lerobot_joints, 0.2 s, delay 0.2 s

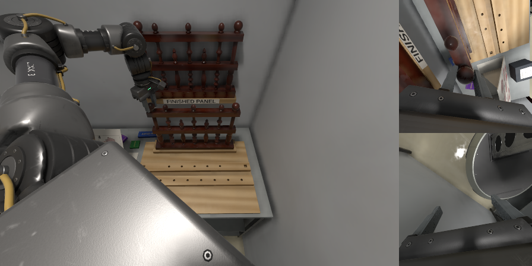R joints -33 28 -39 77 2 -34 46, 10 -298 622, 1 2 -100, 1 100 2, 110. L joints 123 75 -133 98 -77 6 26, 412 580 1119, 0 0 -100, -100 -9 0, 35. Torso joints 918. Base. Head 39 50. Camera 110 49 1609, 50 41 -77, 63 -78 0
{"right_j1.pos": -32.6, "right_j2.pos": 27.6, "right_j3.pos": -38.7, "right_j4.pos": 77.2, "right_j5.pos": 1.6, "right_j6.pos": -34.5, "right_j7.pos": 45.8, "right_grip.pos": 100, "left_j1.pos": 122.7, "left_j2.pos": 74.8, "left_j3.pos": -133.1, "left_j4.pos": 98.4, "left_j5.pos": -77.4, "left_j6.pos": 6.4, "left_j7.pos": 26.4, "left_grip.pos": 31, "t1.pos": 917.8, "forward.pos": 0.0, "left.pos": 0.0, "turn_left.pos": 0.0, "pan.pos": 39.1, "tilt.pos": 49.9}

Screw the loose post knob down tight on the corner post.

{"right_j1.pos": -32.6, "right_j2.pos": 27.7, "right_j3.pos": -38.7, "right_j4.pos": 77.3, "right_j5.pos": 1.6, "right_j6.pos": -34.5, "right_j7.pos": 45.9, "right_grip.pos": 100, "left_j1.pos": 120.8, "left_j2.pos": 75.2, "left_j3.pos": -130.4, "left_j4.pos": 98.2, "left_j5.pos": -78.4, "left_j6.pos": 5.8, "left_j7.pos": 79.4, "left_grip.pos": 41, "t1.pos": 917.6, "forward.pos": -0.1, "left.pos": 0.0, "turn_left.pos": 0.0, "pan.pos": 39.0, "tilt.pos": 49.9}
